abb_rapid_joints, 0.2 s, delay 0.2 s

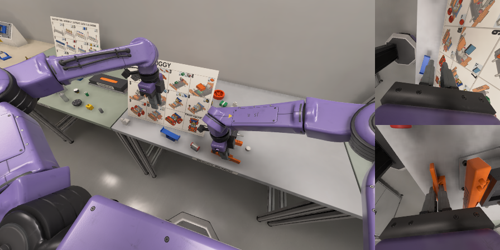R joints 116 5 53 96 88 91 -33, 429 -48 875, -5 -34 -94, 99 -15 0, 10. L joints 127 56 59 102 -38 -104 -21, 501 279 1011, 0 0 -100, 100 -7 0, 20. Torso joints 719. Base. Camera 122 23 1428, 59 19 -79, 30 -95 0
T_ROB_R: MoveAbsJ [116.0,4.5,53.1,96.3,87.7,91.0,-32.9], vmax, fine, tool0;
T_ROB_R: g_MoveTo 9.7;
T_ROB_L: MoveAbsJ [126.6,56.0,58.7,101.9,-38.0,-104.1,-21.3], vmax, fine, tool0;
T_ROB_L: g_MoveTo 19.7;
Set_torso [719.3];
Set_base [0.0,0.0,0.0];

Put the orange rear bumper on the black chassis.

T_ROB_R: MoveAbsJ [121.7,6.4,55.5,97.0,90.3,96.5,-36.6], vmax, fine, tool0;
T_ROB_R: g_MoveTo 0.2;
T_ROB_L: MoveAbsJ [126.7,56.1,58.7,102.0,-38.0,-104.1,-21.3], vmax, fine, tool0;
